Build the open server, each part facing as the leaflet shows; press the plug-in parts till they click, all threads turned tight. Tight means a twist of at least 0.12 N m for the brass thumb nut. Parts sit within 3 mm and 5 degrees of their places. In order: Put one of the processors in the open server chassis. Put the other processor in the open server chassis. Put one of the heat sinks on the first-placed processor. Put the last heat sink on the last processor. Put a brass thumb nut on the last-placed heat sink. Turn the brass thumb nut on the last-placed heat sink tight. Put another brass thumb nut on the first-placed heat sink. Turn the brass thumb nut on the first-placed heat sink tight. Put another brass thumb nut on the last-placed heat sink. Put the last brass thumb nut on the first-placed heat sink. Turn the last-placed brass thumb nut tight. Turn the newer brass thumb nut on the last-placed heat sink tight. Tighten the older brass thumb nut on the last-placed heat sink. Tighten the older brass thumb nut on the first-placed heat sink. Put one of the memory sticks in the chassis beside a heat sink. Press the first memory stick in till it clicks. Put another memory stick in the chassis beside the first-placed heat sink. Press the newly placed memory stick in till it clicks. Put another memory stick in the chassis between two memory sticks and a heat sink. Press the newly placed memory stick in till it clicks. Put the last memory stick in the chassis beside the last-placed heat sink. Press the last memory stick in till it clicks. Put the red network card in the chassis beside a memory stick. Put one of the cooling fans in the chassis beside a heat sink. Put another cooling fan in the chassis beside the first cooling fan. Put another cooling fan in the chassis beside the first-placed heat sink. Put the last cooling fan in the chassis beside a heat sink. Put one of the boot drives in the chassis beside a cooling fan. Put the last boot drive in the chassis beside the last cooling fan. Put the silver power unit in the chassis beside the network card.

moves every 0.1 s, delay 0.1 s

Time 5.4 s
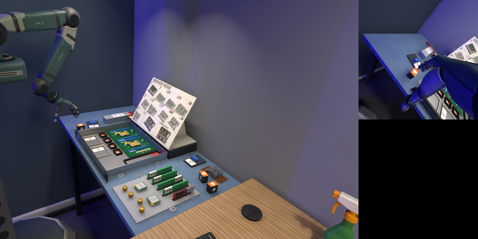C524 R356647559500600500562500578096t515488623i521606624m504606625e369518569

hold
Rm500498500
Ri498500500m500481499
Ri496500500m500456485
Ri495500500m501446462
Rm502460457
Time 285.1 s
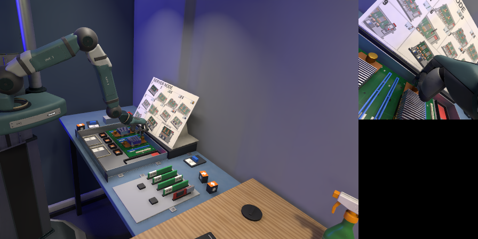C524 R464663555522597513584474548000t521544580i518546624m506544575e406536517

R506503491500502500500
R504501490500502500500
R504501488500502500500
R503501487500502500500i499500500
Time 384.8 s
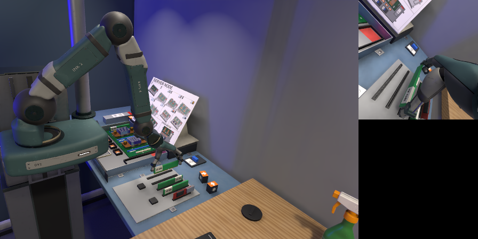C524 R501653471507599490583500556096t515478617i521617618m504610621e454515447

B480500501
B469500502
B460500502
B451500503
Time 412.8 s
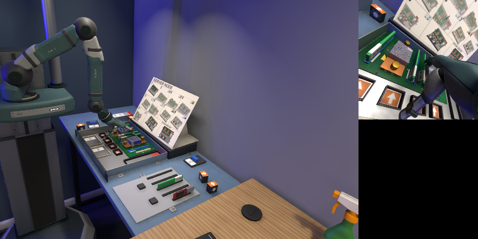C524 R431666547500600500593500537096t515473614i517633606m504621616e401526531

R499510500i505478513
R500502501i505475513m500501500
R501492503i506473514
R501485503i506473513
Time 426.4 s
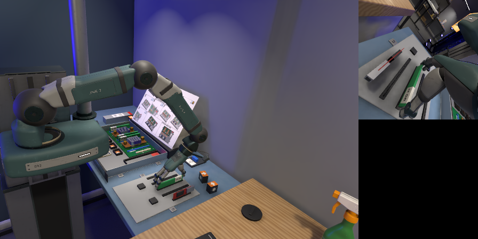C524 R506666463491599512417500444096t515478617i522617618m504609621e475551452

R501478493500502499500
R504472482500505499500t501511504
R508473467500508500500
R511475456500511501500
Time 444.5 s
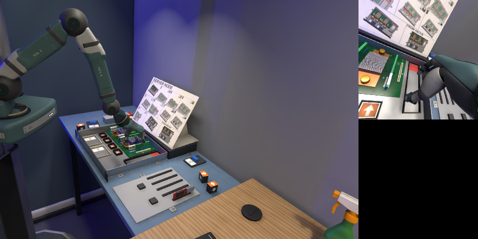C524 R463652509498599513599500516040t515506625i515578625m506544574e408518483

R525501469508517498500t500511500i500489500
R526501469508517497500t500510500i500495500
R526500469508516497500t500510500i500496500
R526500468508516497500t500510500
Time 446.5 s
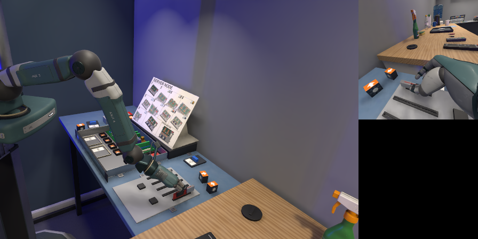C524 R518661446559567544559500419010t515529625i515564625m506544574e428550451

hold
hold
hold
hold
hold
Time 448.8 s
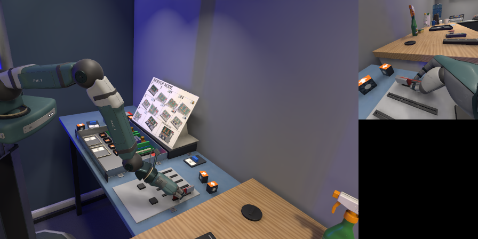C524 R518665445559568543559500419002t515533625i516557626m506544574e429553450

Ri500496500
Rt500506499i500497498
Rt501510498i501494497m500500497
Rt501511498i501493497
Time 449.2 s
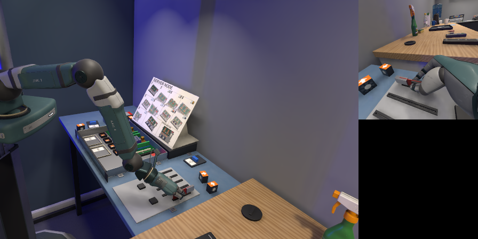C524 R518665445559568543559500419001t515533624i516555626m506544574e429553450

Rm500500497
Rm500500497
R500498500t501508498i502491497m500500497
R500496500m500500497
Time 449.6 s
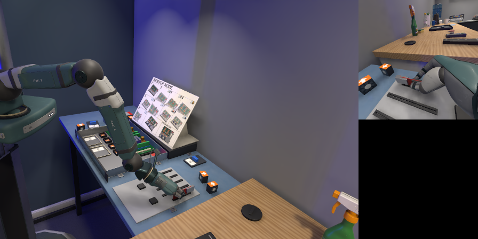C524 R518665445559568543559500419000t515535625i516556626m506544569e429553450

R497488498
R492477494500501500500i501491497m500500497
R481474485500503500500
R468480475500505500500m500500497
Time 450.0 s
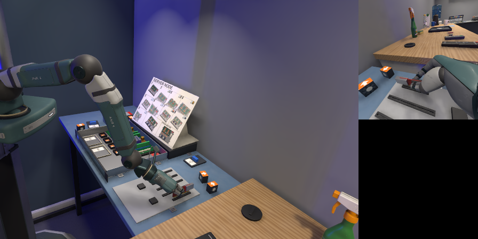C524 R515658443560568543558500419000t515535625i517556626m506544566e426545449

R459486470500506500500
R457487468500507500500m500501498
R457487468500508500500
R457488468500508501500
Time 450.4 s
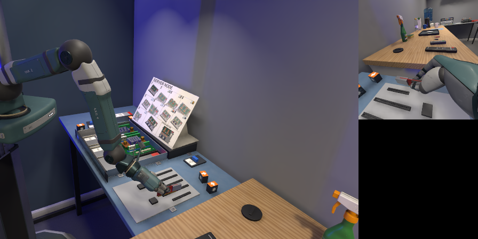C524 R498652430564568536550500413000t515535625i516555626m506545564e420535442

R457488468500509501500
R457488467500509500500
R457488467500510500500
R457488467500510500500
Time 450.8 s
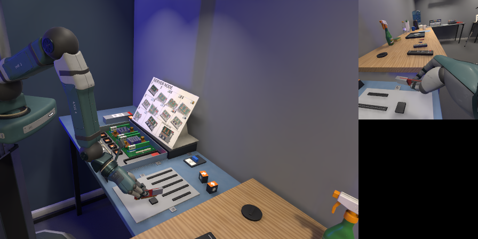C524 R479647417568568528538500408000t515535625i516555626m506545564e412527435

R457487467500510500500
R457487467500511500500
R460489470500510500500
R465491474500509500500
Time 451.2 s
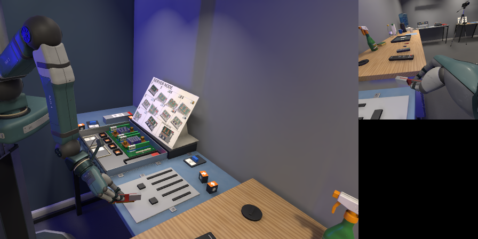C524 R461641404571568517524500403000t515535625i516555626m506545564e403520428

R477494482500506500500
R490497492
hold
hold
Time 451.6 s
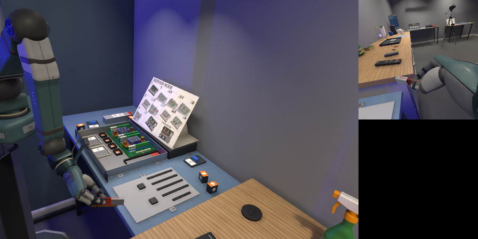C524 R453639398572568512516500401000t515535625i516555626m506545564e399518426

R500500499500500500500
hold
hold
hold
B500500501
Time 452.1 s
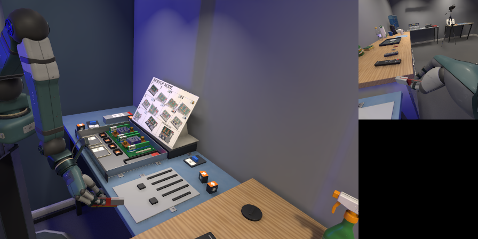C524 R453639398572568512516500401000t515535625i516555626m506545564e399518426

B500500506
B500500513
B501500520
B501500526
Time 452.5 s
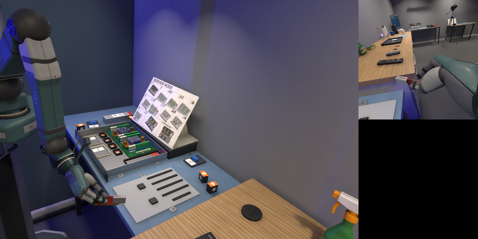C524 R455639402572568514520500402000t515535625i516555626m506545564e400518428

R500500501 B500500532
B500500538
B500500542
B501500548
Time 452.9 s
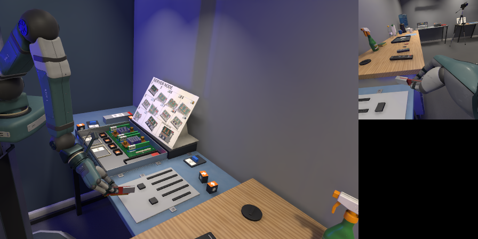C524 R461639416570568522530500405000t515535625i516555626m506545564e404518436

B501500554
B501500559
R500500501 B500500564
B500500567
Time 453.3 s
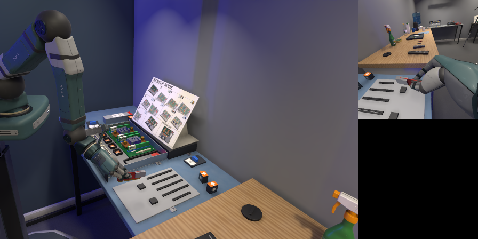C524 R468639439565568534546500411000t515535625i516555626m506545564e408518448

B501500571
B501500574
B501500578
B501500580
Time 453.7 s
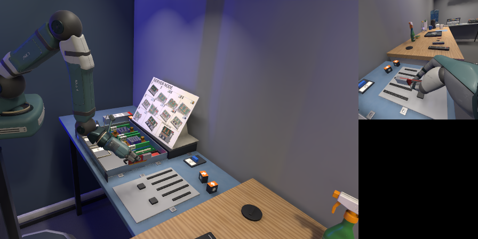C524 R470639469556568547565500424000t515535625i516555626m506545564e410518465

B501500582
B501500585
B501500586
B501499586
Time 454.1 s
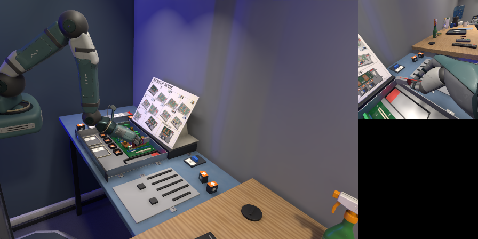C524 R465639503542568560582500442000t515535625i516555626m506545564e407518485

B501499586
B501499586
B501499586
B501499584
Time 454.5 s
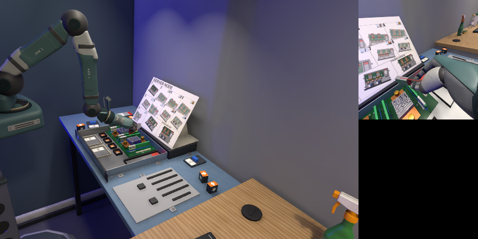C524 R450639536526568569594500465000t515535625i516555626m506545564e400518503

B501499582
B501499580
B501499578
B502499575
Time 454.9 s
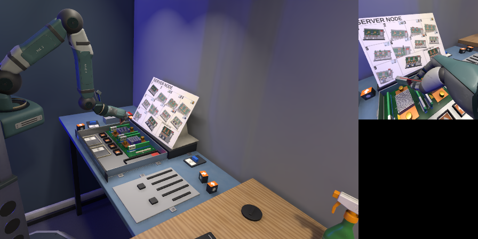C524 R430639562508568573599500489000t515535625i516555626m506545564e389518518

B502499572
B501499568
B501499564
B501499558
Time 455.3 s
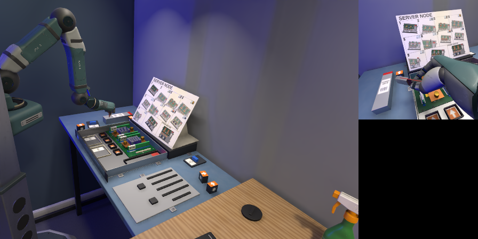C524 R406639581492568573599500511000t515535625i516555626m506545564e377518528

B501499553
B501498548
B501498543
B501498538
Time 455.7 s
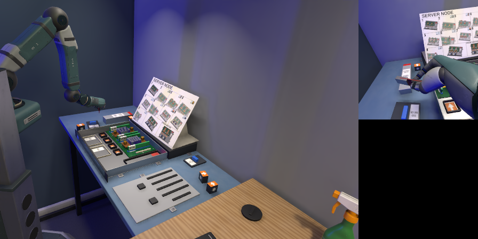C524 R390639590483568571597500524000t515535625i516555626m506545564e367518534

B501498532
R501500500t500508497m500500499 B501498525
B501498519
B501498513
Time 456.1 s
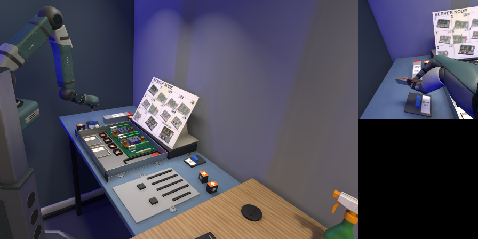C524 R380639594477568570595500531000t514535624i516555626m506545563e361518537

hold
B505498497
B515498484
R501500501 B529498472
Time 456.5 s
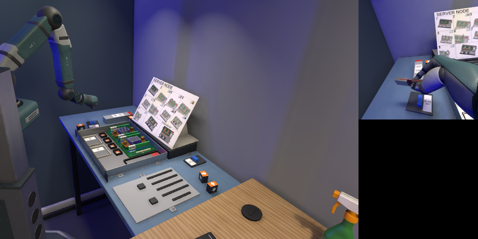C524 R384639594479568570596500529000t514535624i516555626m506545563e363518538

B542498466
R501501502 B553498457
B559497447
B563497440
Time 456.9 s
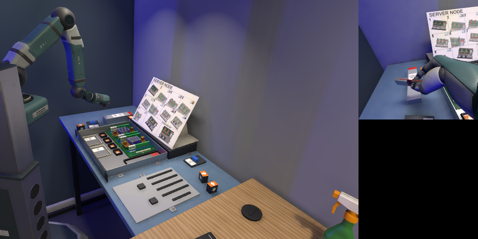C524 R404639606491568573599500513000t514535624i516555626m506545563e375518553

B562497439
B559498441
B552498448
B542499457
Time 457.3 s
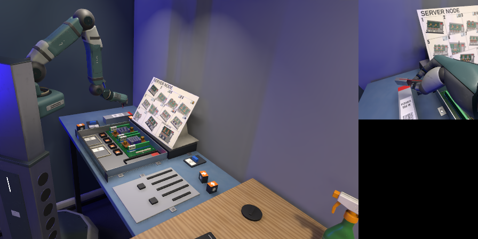C524 R430639616504568573600500494000t514535624i516555626m506545563e391518569

B529500470
R499499498t502508498 B515500486
R498499498
hold
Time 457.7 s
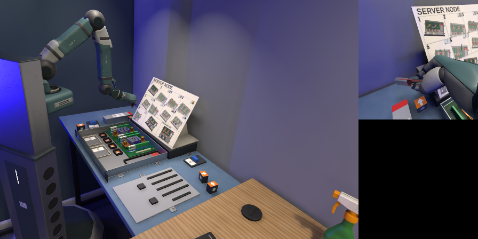C524 R438639618508568573599500489000t514535624i516555626m506545563e397518574

hold
hold
R500500501
hold
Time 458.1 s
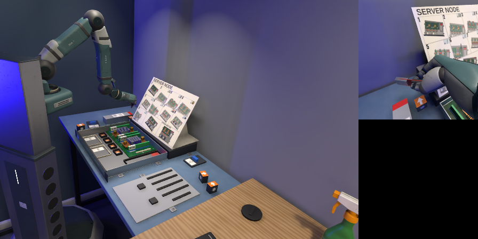C524 R438639618508568573599500489000t515535624i516555626m506545563e397518574

hold
hold
hold
hold
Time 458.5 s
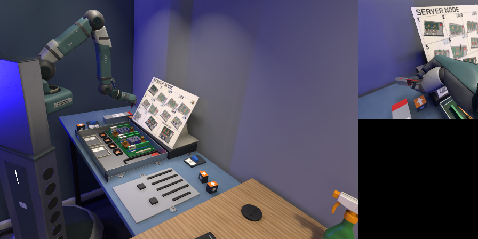C524 R438639617508568573599500489000t515535624i516555626m506545563e397518574

R501484498
R502469495500501500500
R506459486500504500500
R512459476501507500500
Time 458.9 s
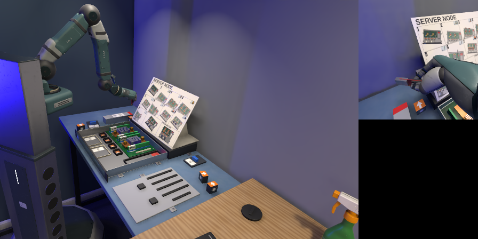C524 R440628615510568573599500486000t515535624i516555626m506545563e390509567

R519469466501510501500
R525482459500512501500
R527493455500513500500
R527499452500514500500
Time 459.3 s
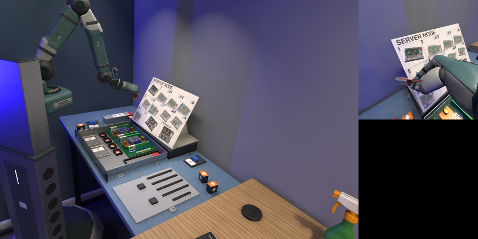C524 R449619598521567571595501470000t515535624i516555626m506545563e386502555

R526500450501514500500
R525500449501514500500
R523500448500514500500
R521501447500514500500
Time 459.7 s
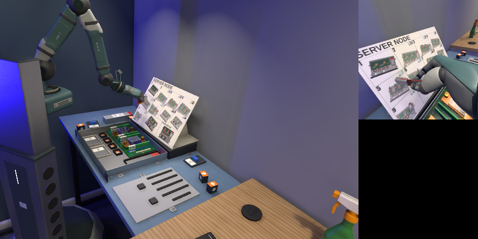C524 R459619577535567566588502452000t515535624i516555626m506545563e389502547

R518501446501514500500
R515503445501514500500
R512507445500514500500
R510512445500514500500t503508498
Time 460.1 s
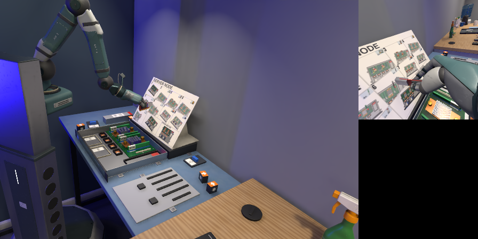C524 R465620555547566558576503435000t515535624i516555626m506545563e392503539

R508519447501513500500
R506527451501512500500
R504537458500510500500
R503545465500508500500
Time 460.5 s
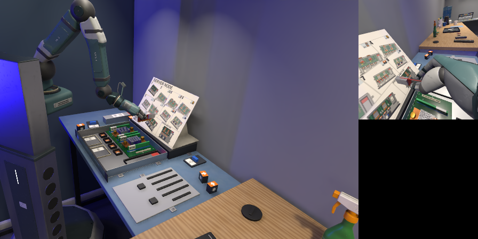C524 R467631535557565550564504423000t516535624i516555626m506545563e403511530

R502550474500506500500
R501551482500504500500
R500547490500503500500
R500538494
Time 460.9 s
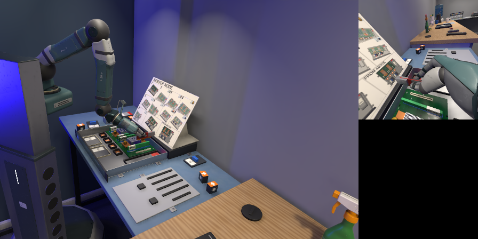C524 R468652527560565547559504419000t516535624i516555626m506545563e419531524

R499521497
R499507499
hold
hold
